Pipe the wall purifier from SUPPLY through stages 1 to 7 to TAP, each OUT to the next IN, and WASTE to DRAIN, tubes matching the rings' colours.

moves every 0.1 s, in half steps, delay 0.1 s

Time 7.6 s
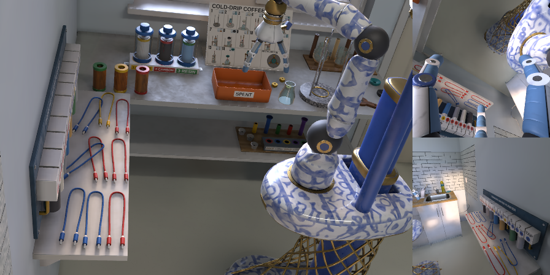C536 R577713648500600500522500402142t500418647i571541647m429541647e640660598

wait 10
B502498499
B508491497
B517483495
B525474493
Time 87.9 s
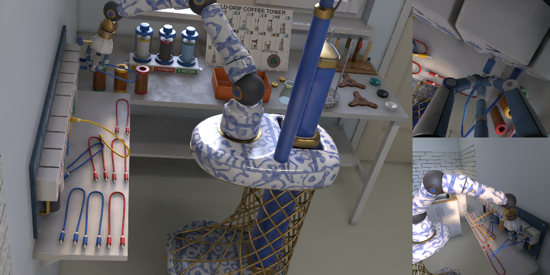C536 R430771702472596497495502600000t500491645i503506643m493505644e523684690

Rt500489501i512503503m491505502
R498498500500500502500t500487502i516506504m488507503
R498498499504492509500t500488502i518506504m487507503
R501498498508484519500t500494501i511504502m492504502
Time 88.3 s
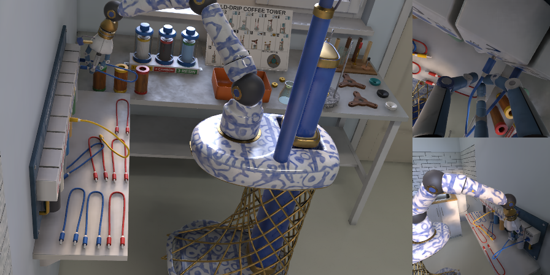C536 R430771702472596497495501600016t500482646i511508645m487508645e524684690

R501498498512478526500t500498500m497501500
R500500500515474529500
R498500500515470531500i501498500
R500500498514470534500
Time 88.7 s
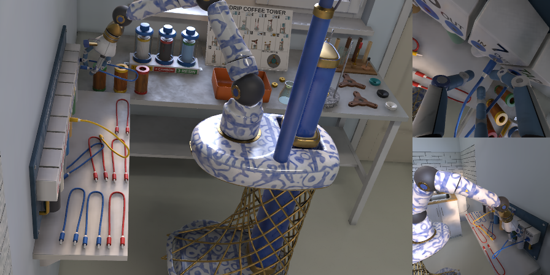C536 R430771702456590500481491598032t500477647i521514647m480511646e530680691

R500500498514470534500
R500500498514472532500i500496499
R498500499513474528500
R498502499510476524500i501494499
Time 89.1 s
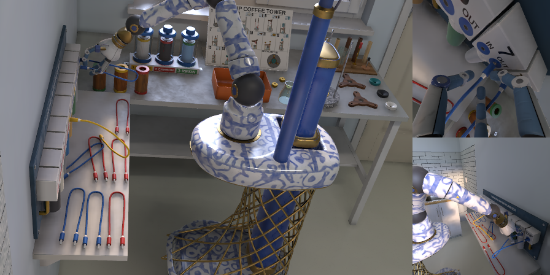C536 R429770702436577497465474590032t500477646i520515647m480511646e539680697

R500502498508484517500i501494500
R500500500505490511500
Ri499499500
R500502502i498502500
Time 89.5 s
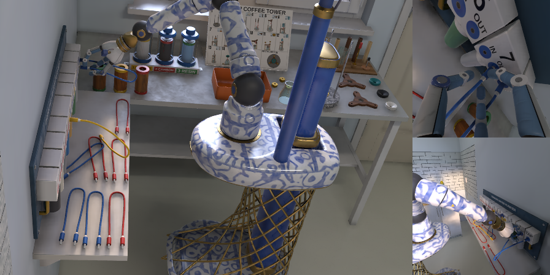C536 R428770701427568493458463583031t500477646i522509646m480511646e543684703

hold
Ri499502500
hold
hold
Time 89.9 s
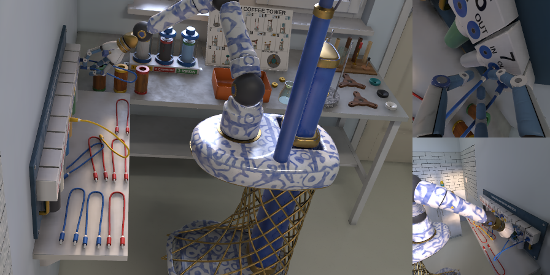C536 R428770701426567493458463583031t500477646i520511647m480511646e544685704

hold
R498500500m500500501
R494500501499500502500t500502500i498499500m502500500
Rt500505500m504498500
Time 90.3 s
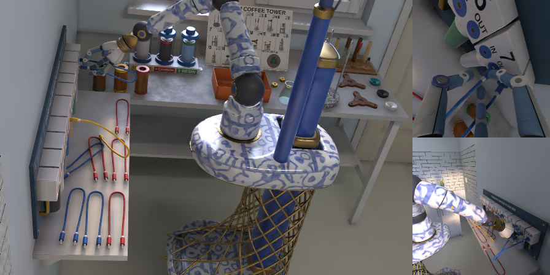C536 R428770702426567493458463583031t500477646i520511647m479511647e544685704

Ri500501500m505498500
Rt500505500i500501500m504498500
Rt500505500m504498500
Rt500505500m504497500
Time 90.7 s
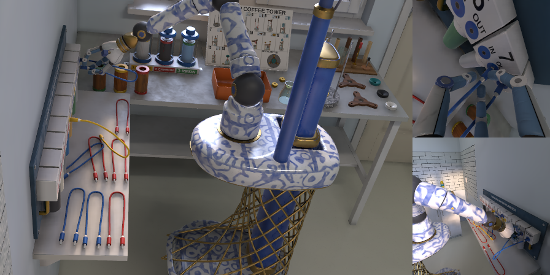C536 R428770702426566492458463583023t500482646i520511647m484509647e544685704

Rt500505500m504497500
Rt500505500m504497500
Rt500505500m505498500
Rt500505500m505498500
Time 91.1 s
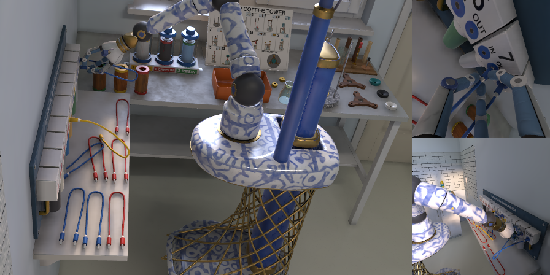C536 R428770702426566492458463583016t500488647i520512647m489506647e544685704

Rt500499500m505498500
Rt500501499i499499500m502499499
Rt500509496i490493496m510494494
Rt500515492i483490491m517490488
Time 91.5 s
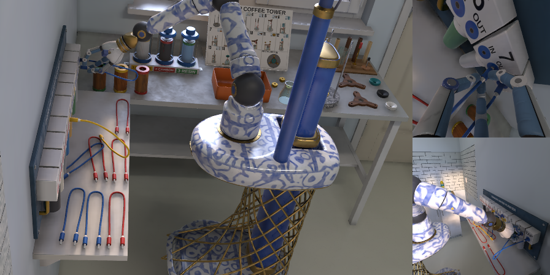C536 R428770702426566492458463583013t500489647i520512647m491505647e544685704

Rt500515492i482489491m518490488
R494502499t500515491i480488489m519488486
R488506501t500517490i479487488m521487484
R484506500t500518489i477487487m523486482
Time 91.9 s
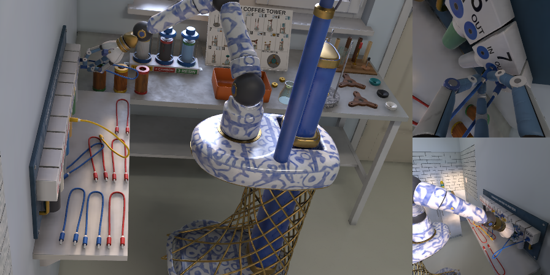C536 R427769702425566492459463583009t500492646i518510645m493505646e544685704

R479508499
R475508500
R471508500i478488488
R469510499
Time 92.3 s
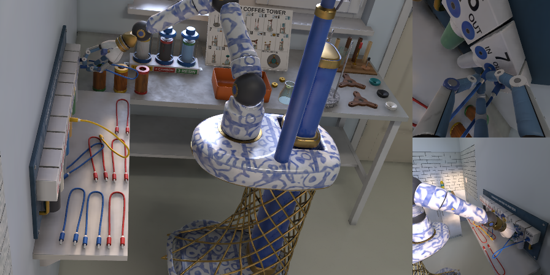C536 R426769702425566492459463583008t500491646i517508644m492503646e543686705

R467510498
R467510498
R471510499
hold
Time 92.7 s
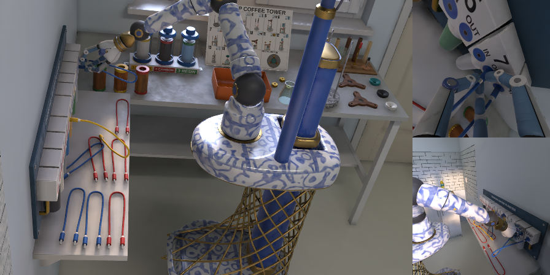C536 R425769702425566492458463583009t500489647i516508643m492501645e541687705

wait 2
R480508501
R488508501
R498508500
R504508499
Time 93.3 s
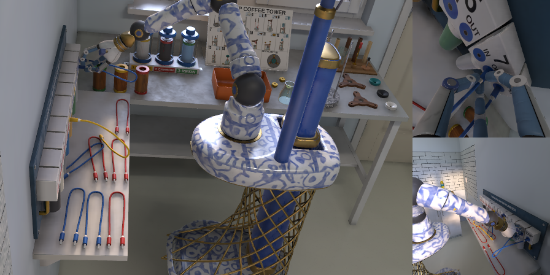C536 R425769702425566492458462583009t500489647i516508643m492501645e542687705

R506506499
R506506499
hold
hold
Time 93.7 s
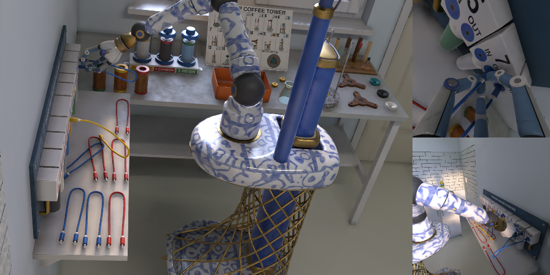C536 R426769701424565492459462583009t500491646i517510644m493504646e543686705

R500500500500500500500
hold
hold
hold
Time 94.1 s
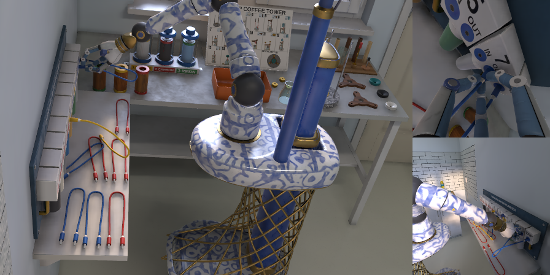C536 R426769702424564492459462583008t500491646i517510645m493504646e543686705

R500500500500500500500
hold
hold
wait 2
R502502501501500496500t500516491i481489490m519489486
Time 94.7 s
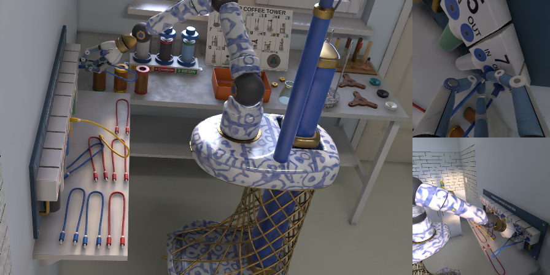C536 R426769702423564492460461583008t500491646i517510645m493504646e543686705

R504504501500500492500t500505496i489493496m507496494
R506506501500500492500t500493500i497498501m495503500
Rt500490500i499500502m491506501
Rt500490500m490506501
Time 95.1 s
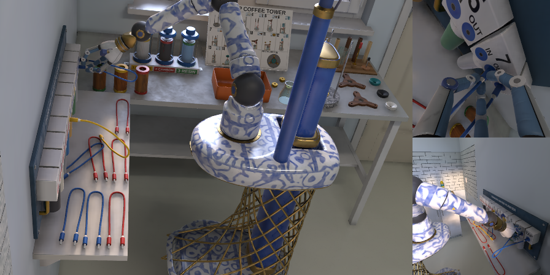C536 R426770702425566492459462583013t500487646i518510646m491505645e543686705

Rt500495500m493504501
R498504500t500499500m497501500
Ri496498499
hold
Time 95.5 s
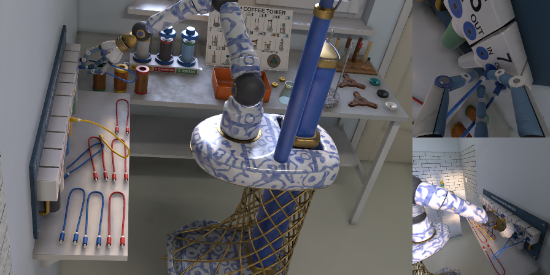C536 R427770702425566492458463583024t500481646i519511647m483510646e543686704

R500504500i495498499
R502502500m500500501
R502500501i494498499
R506492501497504497500i494497498
R513482501494512491500i494497498
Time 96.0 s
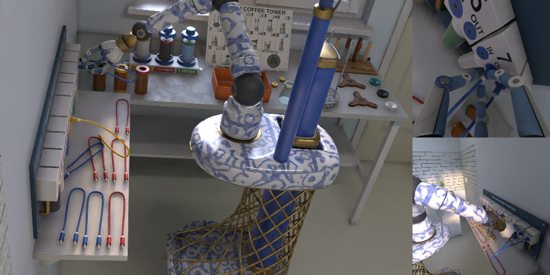C536 R427769702426567492458463583024t500481646i518510648m483509647e543686704

R524470497488522484500i496498498
R532460488480534478500i501501500
R538466477478540474500i503501500
R538480460478540474500
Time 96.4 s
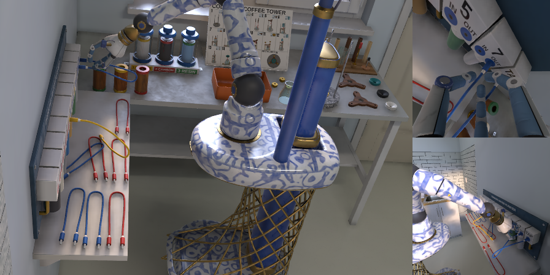C536 R433763701434575498472477593021t500481646i514508646m483509647e544676696

R540492450477540472500
R541496445475542473500
R540496443475542473500
R542498443477540472500
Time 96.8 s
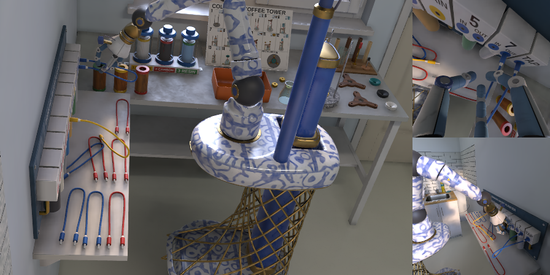C536 R442762690449586501499497600022t500481646i516509646m483509647e543666680

R541498445477540472500e497484460
R541498445476540475500e499488469
R541500445474542477500e502490475
R541500445475542481500
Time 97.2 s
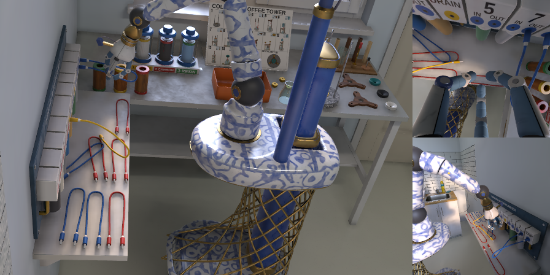C536 R452762678466594498529512595022t500481646i516509646m483509647e542661670

R541500445474542485500
R541500447475544487500
R537504448473546488500
R530514452473546490500
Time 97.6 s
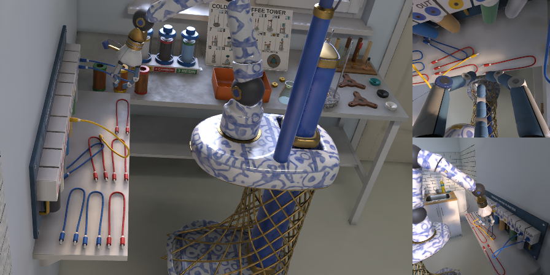C536 R461762666475596490560524577022t500481646i516509646m483509647e545659664

R518528461473544490500
R503542470473544490500
R492556475473544490500
R485566479475542491500
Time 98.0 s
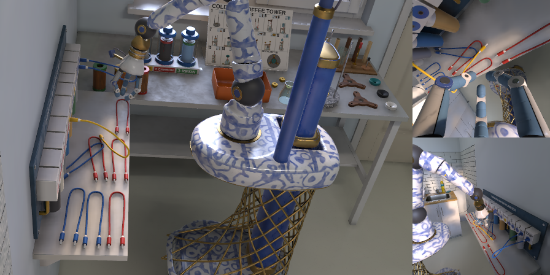C536 R464769658477595479583531547022t500481646i516509646m483509647e543659664

R480578476480534494500e446538543
R475592473487522497500e434548542
R475596471493512497500e429552531
R477588472
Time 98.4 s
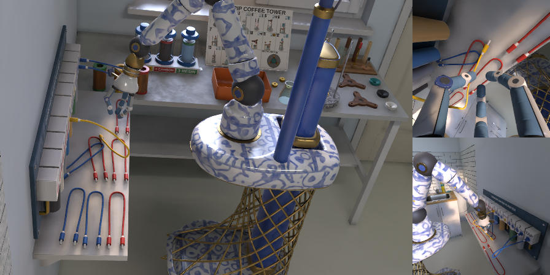C536 R459787652476593471592531523022t500481646i516509646m483509647e532667672

R483568479
R487548487
R492528492
R497514495
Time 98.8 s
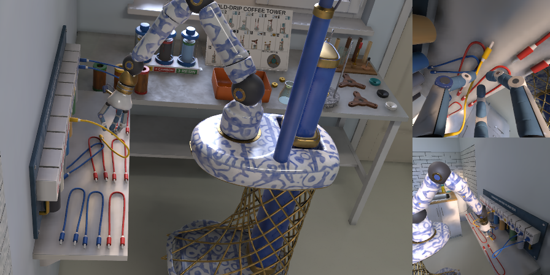C536 R456800648476593471593530522022t500481646i516509646m483509647e520676675

hold
R500502500
hold
hold
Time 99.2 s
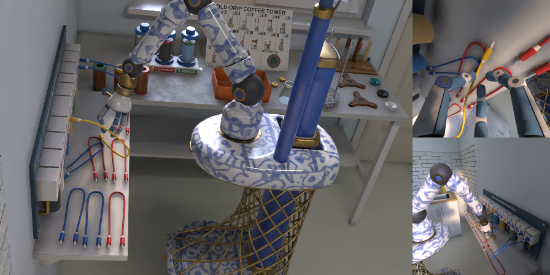C536 R455801648476593472593531522022t500481646i516509646m483509647e518677675

R500500498
R500508498505500503500
R499520496512498507500
R501528494516496509500
R500530492516496509500
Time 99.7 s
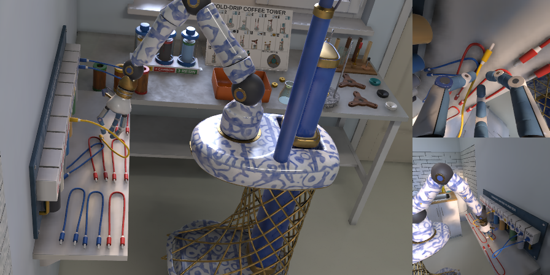C536 R455804648474593475592532524022t500481646i516509646m483509647e517678673

R499528494514498507500
R497526495510498506500
R495520497
R495516497t500502500i499500500m503499499
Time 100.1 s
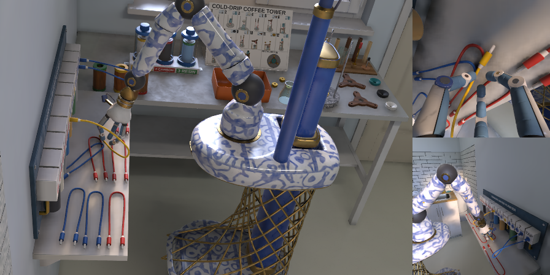C536 R455810646469594483589534529022t500481646i516509646m483509647e512679666

R493512497t500502499i498499499m505498498
R491506496t500507497i491495496m511494495
R489502496t500502501i497499501m504498500
R491500496
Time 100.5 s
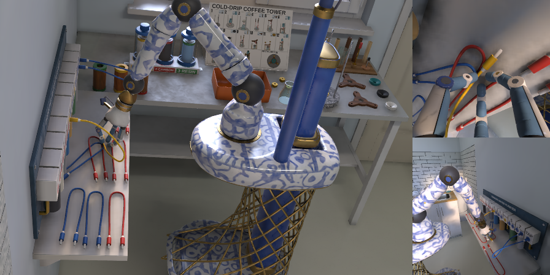C536 R453812646469594484589535530014t500485644i514508645m488507645e510681666

R493500497t500499503i500500503m500500503
Rt500500502i497498500m502498501
Rt500501502i495497500m504497500
R500502500t500501502i495497500m505497500
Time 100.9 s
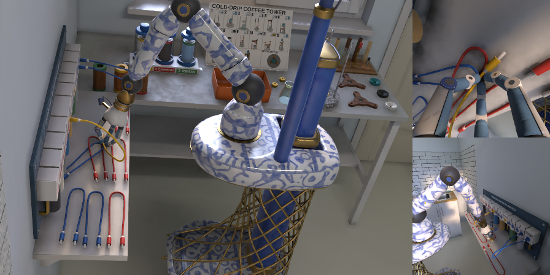C536 R452812645469594484589535530008t500490645i511507647m490506647e509681665

Rt500502502i495497500m505497500
Rt500501501i494496499m506497499
Rt500498501i493496499m507496499
R502496501t500498500i494496499m507495498
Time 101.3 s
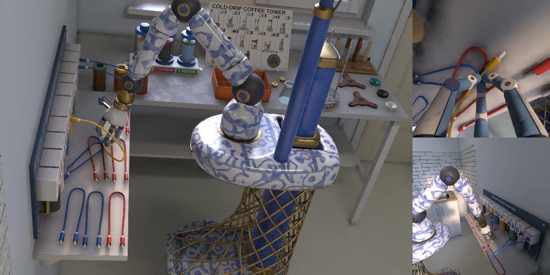C536 R452812645469594484589535530002t500491647i508505648m493505648e510681665

R507482504t500502499i495497497m505497497
R512462506506492501500t500511495i487493491m514492490
R518444508515474501500t500518491i478489484m523487483
R521434510521460503500t500521488i475486480m527485478
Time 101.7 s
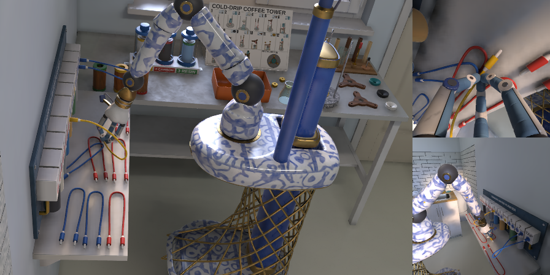C536 R453808646469594485588534532000t500490647i505502647m494503648e513678664

R521436512525454502500
R517438512525452502500
R509442514525452502500e546466487
R499444521523450501500m526486479
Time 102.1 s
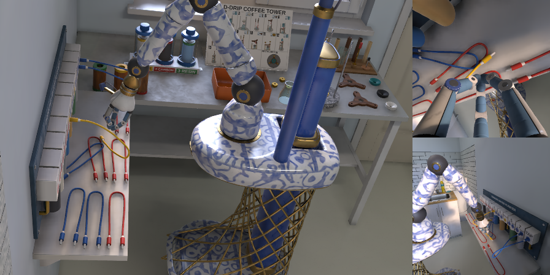C536 R457796648470595490575529560000t500493646i505502647m495502648e523667658

R486448528520448499500
R477452532518448498500
R469456534518448496500t500513493i482490487m519490486
R465458533518448496500t500506497i490495494m510494493
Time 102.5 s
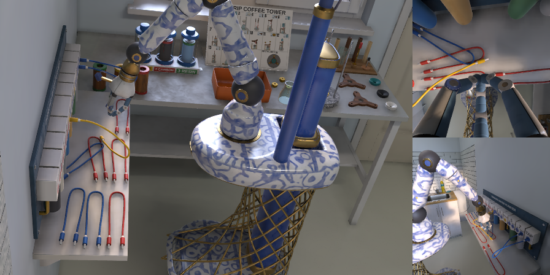C536 R456783654472596495542517589000t500493646i505502647m495502648e530664660

R462462531516450496500t500502499i496498497m505497496
R461470526513458495500t500502498m505497496
R462482513509468496500t500502498
R468494503506478499500
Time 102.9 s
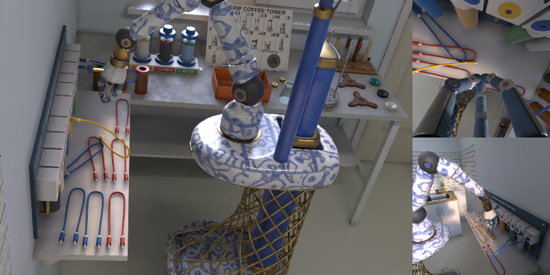C536 R448775661477597497508505600000t500491647i506503647m493503648e528666664

R477498497504486501500
R487500497502492500500
R493500497502496500500
R496500501m505497497
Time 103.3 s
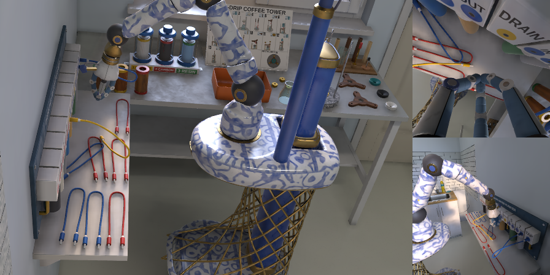C536 R443774661478598498496501600000t500491646i506502647m493502647e525669666

hold
R500500500
hold
hold
R505500495493506506500t500501499i497499498m504498497
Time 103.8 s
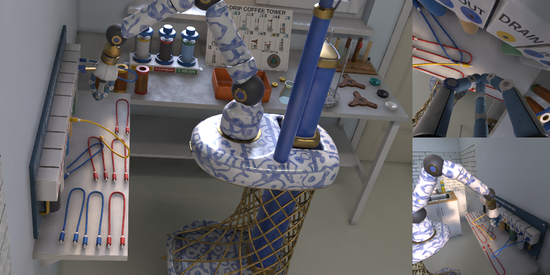C536 R442774661478598498495501600000t500491646i506502647m493502647e524669666

R511502485484512512500t500496500i504502499m497502499
R519504475473520518500t500490500i510506500m490506499
R521506468464526523500t500489501i512507501m488507500
R523508466461530526500i509506501m491506501
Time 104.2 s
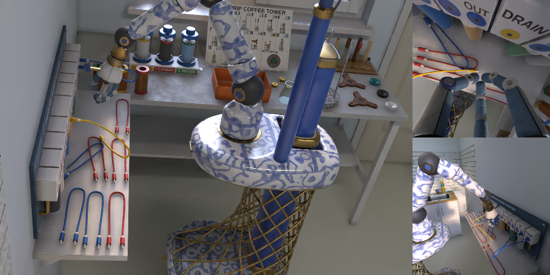C536 R444775657468594488506515599011t500484646i511505646m488505646e529667667

R525508465459530528500t500497500
R525508465459530528500m499501500
R525508466461530526500t500501500
R522506462469532517500i499500500m501500500
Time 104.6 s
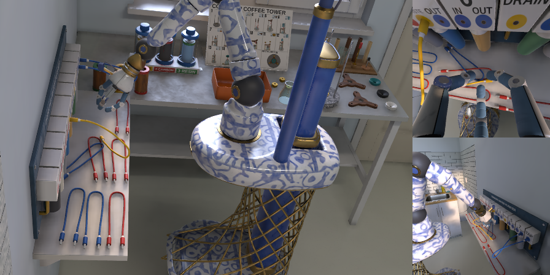C536 R449776649446580472521545587025t500479646i518510647m482510647e538668679

R522504462480532503500
R519510465492532483500m501500500
R512516473501530471500t500501500
R504516483507528468500
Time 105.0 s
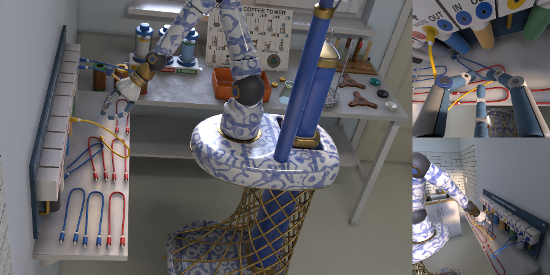C536 R453778642442578477542553574023t500480647i517510647m483510647e539667680

R498516492507526468500
R495518497505524470500e467490374
R496524499507526468500e461508386
R497532503510530463500
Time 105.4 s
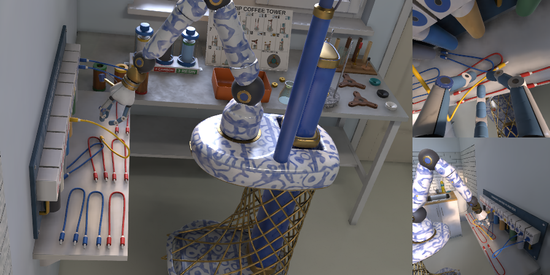C536 R454783640459590489566538565023t500481647i517510647m483510647e531662652

R494536501511532460500
R495540503510534457500
R495542503509530461500
R495546503508522472500
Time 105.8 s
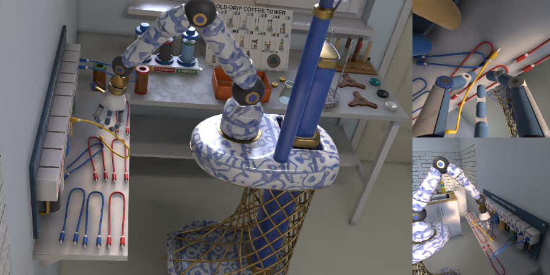C536 R453791641486599502587511549023t500481647i517510647m483510647e520669633

R497548503507514484500
R499544502
R500532502
R500518502
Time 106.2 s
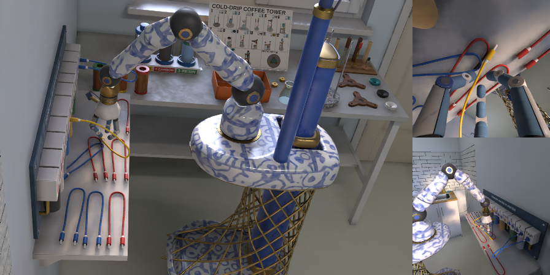C536 R453801641497600506591500541023t500481647i517510647m483510647e510678627

hold
hold
R500500500
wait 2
R503508503495500497500
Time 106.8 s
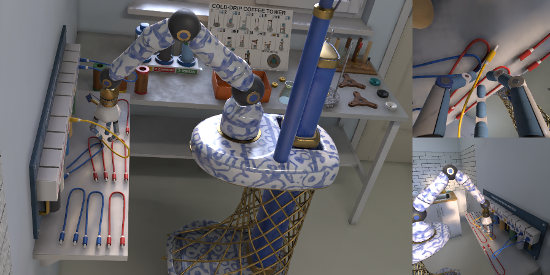C536 R453802642497600506591501541023t500481647i517510647m483510647e509679627

R506518509490502494500
R508526515488502494500
R509530512487502495500
R508528508489500496500
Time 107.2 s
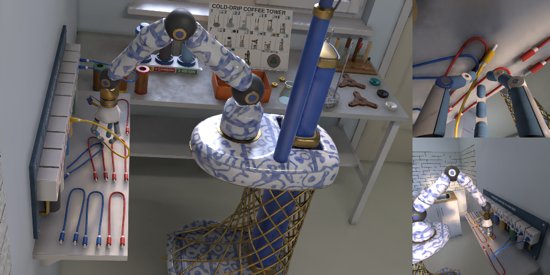C536 R454807643500600500591500541023t500481647i517510647m483510647e506681631

R503526505493500497500
R501522504498500499500
R500518500t500503500i497498500m503498500
R500516500t500504499i494496497m507497497
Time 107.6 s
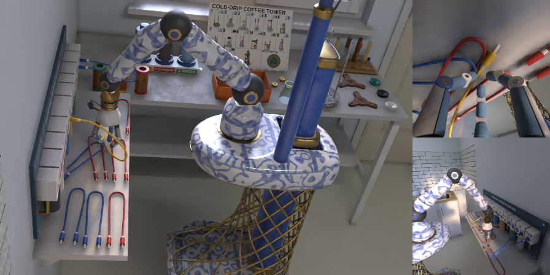C536 R455812644502600495591500541022t500482646i517510647m483510647e503685636

R498518499t500500501i498499500m502499500
R493512497t500502501i496498500
R493510497m498500501
Rt500501502i496498500
